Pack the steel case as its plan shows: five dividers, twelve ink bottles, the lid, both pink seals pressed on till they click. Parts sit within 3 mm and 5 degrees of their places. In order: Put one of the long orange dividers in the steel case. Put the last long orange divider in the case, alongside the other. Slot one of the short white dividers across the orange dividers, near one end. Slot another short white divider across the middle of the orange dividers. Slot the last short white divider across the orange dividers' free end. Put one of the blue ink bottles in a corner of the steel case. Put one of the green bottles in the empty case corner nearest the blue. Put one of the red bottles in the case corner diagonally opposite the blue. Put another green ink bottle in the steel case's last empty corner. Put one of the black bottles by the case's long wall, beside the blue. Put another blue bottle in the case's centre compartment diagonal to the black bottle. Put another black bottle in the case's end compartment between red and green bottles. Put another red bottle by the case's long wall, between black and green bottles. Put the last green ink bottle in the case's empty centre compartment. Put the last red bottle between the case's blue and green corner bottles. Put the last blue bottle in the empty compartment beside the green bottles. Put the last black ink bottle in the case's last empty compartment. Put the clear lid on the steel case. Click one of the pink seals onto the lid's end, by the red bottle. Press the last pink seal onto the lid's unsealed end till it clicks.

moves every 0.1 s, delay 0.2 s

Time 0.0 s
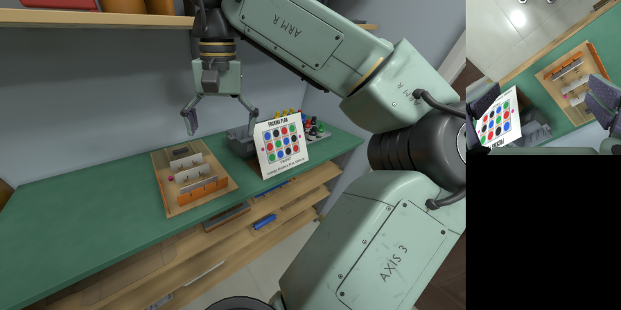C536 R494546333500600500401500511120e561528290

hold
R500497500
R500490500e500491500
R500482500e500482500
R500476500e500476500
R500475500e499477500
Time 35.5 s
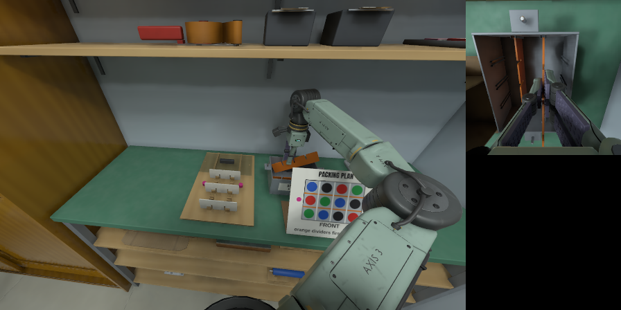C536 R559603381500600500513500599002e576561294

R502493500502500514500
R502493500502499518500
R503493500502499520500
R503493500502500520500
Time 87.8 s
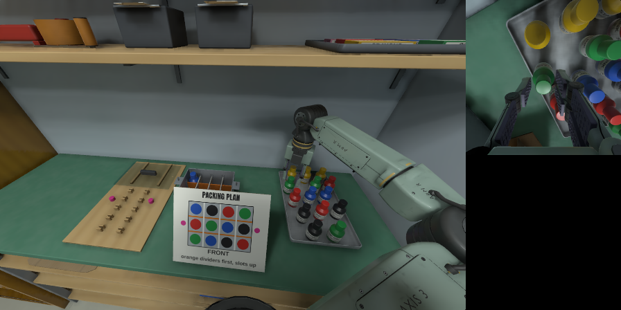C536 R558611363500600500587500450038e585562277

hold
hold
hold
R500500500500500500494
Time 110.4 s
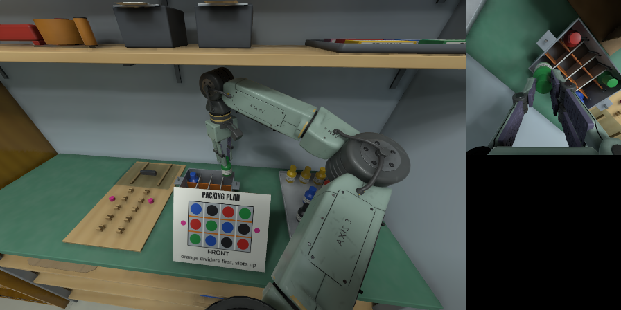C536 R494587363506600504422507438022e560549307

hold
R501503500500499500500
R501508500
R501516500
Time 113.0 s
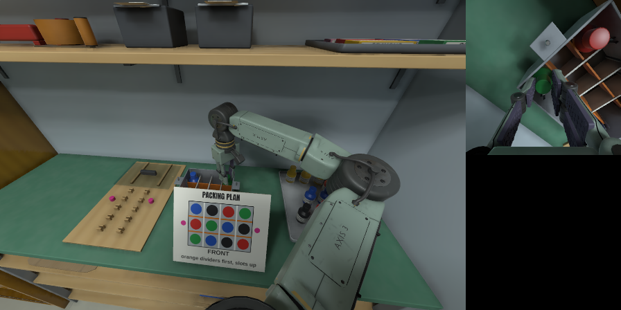C536 R496610364502600502423503437026e565561308

R506473498501502500500
R513476494500504500500
R524483488500508500500
R534490482499513500500
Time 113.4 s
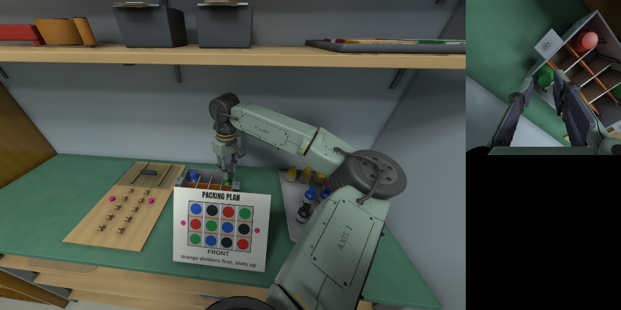C536 R498602363502600502421503439035e565558307

R543496478499517500500
R547499477499518501500
R547500476500518501500
R547500476500518500500e523500456
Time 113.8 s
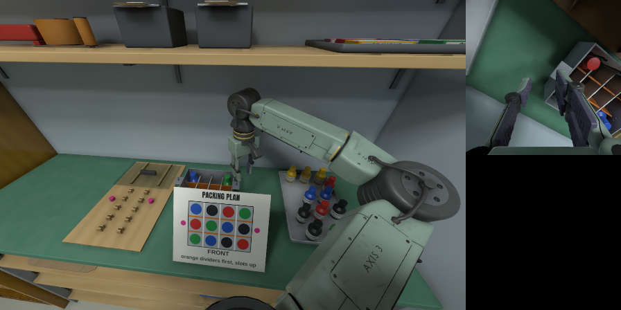C536 R513598356502600501410503456038e573556296

R546501476499518500500e520500456
R546501477499518501500e517502456
R548502476499518501500
R547502476499518500500
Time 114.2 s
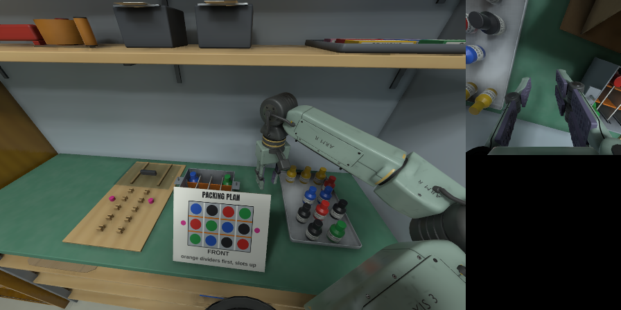C536 R535598344501600501401501484038e586557272

R546503476500518500500e508496453
R544504478500517500500e503488454
R535505482499514500500e501491465
R523505488499509500500e501499479
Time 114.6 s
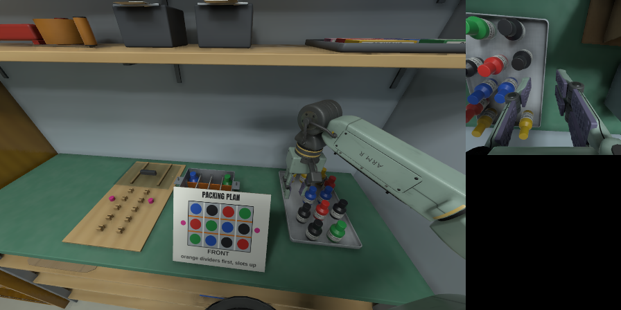C536 R555600334500600501401500510038e589557252

R512504495500504500500
hold
R500500500
hold
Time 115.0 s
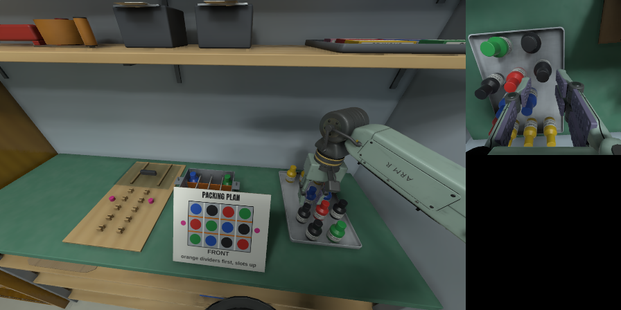C536 R561601331500600500402500519038e590557247

R500501500
R500508500
R500516499
R500518499
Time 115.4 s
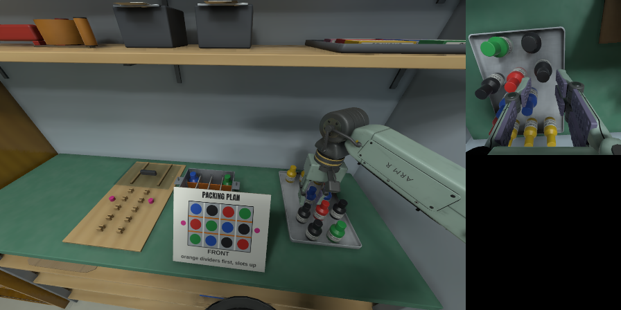C536 R561601331500600500402500519038e590557247

R500515500
R500512500
R500510500
R500506500
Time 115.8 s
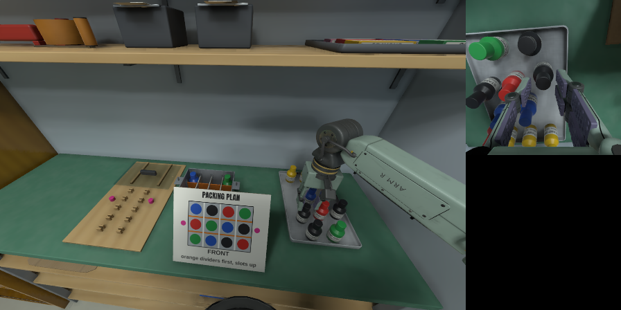C536 R561608331500600500402500519038e590560246

hold
hold
R500500500500500500481
hold
hold
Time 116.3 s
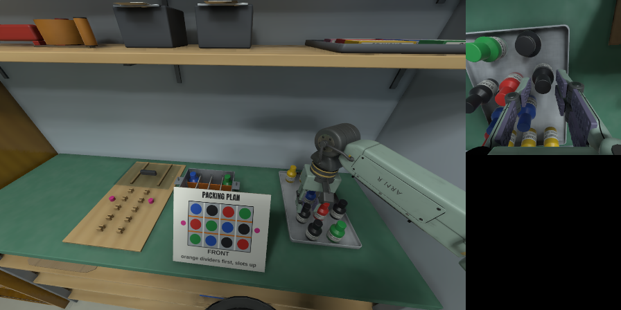C536 R561610331500600500402500519038e591561246

hold
hold
R500500500500500500494
hold
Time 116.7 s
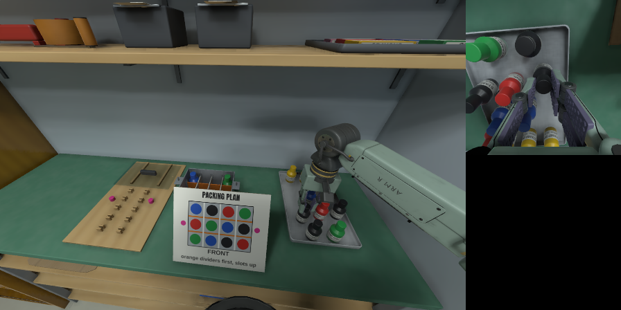C536 R561610331500600500402500519023e591561246

hold
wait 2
R500486500
R498470502
R492458507500499500500
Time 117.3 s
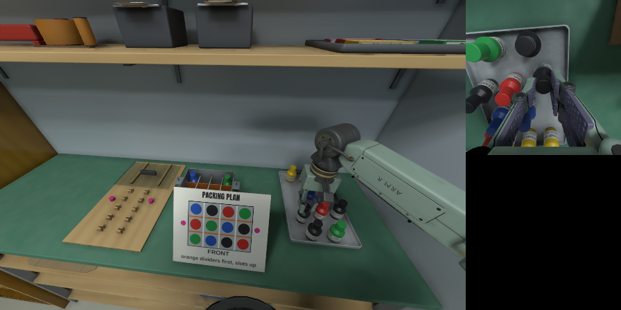C536 R561610331500600500402500519022e591561246

R485456513500498500500
R476462522500496500500
R468471529500495500500e487477539
R462483535500494500500
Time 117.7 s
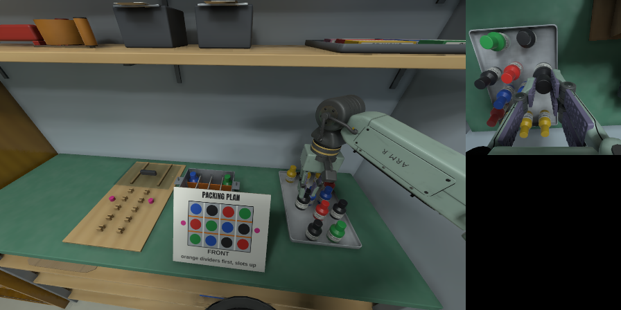C536 R557593335500600501401500517022e589554251

R458491538500494500500
R456497537500493500500
R454499535501493500500
R452501530501493500500
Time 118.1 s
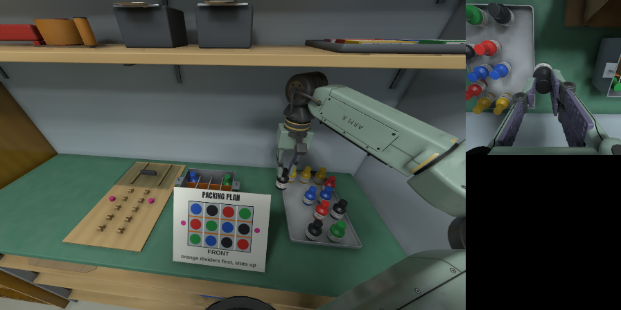C536 R538586351500600499400500507022e580546275

R450501526501493500500
R448500521501493500500e474493536
R447500516501493500500
R443500511501493501500
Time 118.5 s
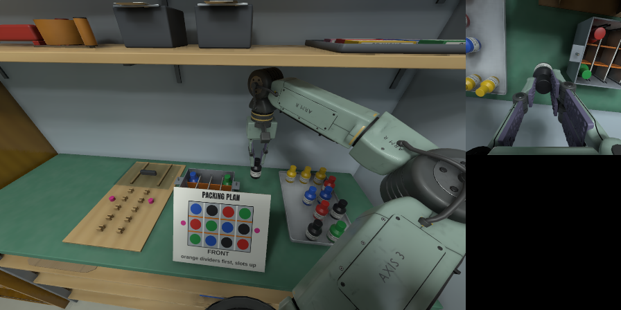C536 R520586362500600500400500498022e573545289

R443500507501494501500
R443500504500494500500
R446500503500494500500e469502529
R450500502500494500500e471510529
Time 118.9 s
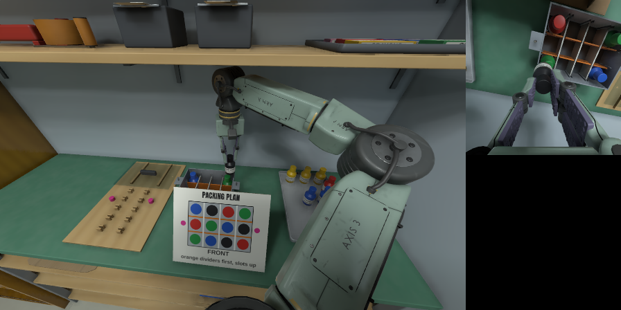C536 R496586366500600500401500488022e561543303

R460501501501495501500
R471501501501496501500
R482501501
R491500500
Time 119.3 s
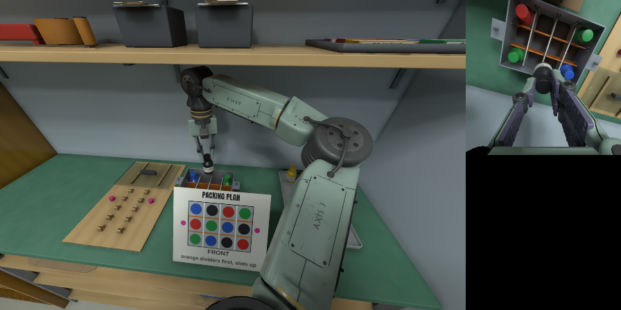C536 R475587367500600501402500479022e547545315

hold
hold
R500500500
hold
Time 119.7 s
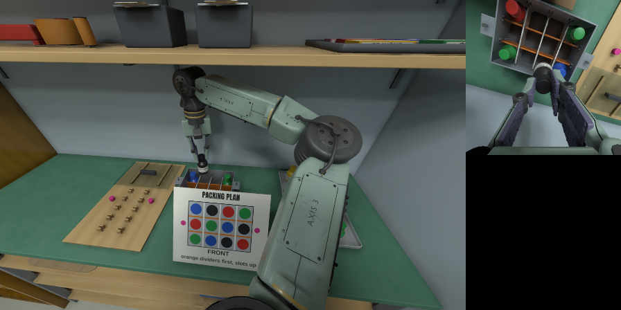C536 R473587367500600501402500479022e545545316

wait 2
R501503500
R501508500
R500516500
R500521500
R500525500
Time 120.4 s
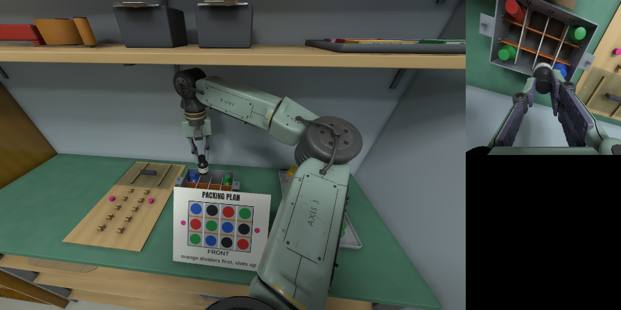C536 R473588367500600501402500479022e546545316

R500527500
R500527499
R500525500
R501521500
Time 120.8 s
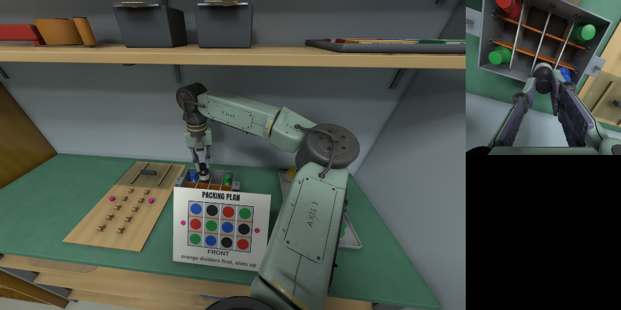C536 R473600367500600501402500479022e548551318

R500515500
R500511500
R500509500
hold
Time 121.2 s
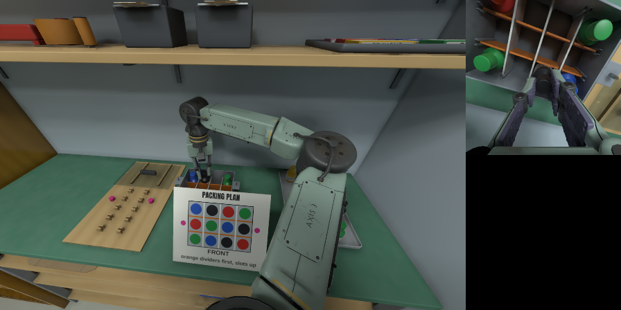C536 R473608367500600501402500479022e549555318

R500501500
hold
hold
R500501500499500500510
R500501500499500500505
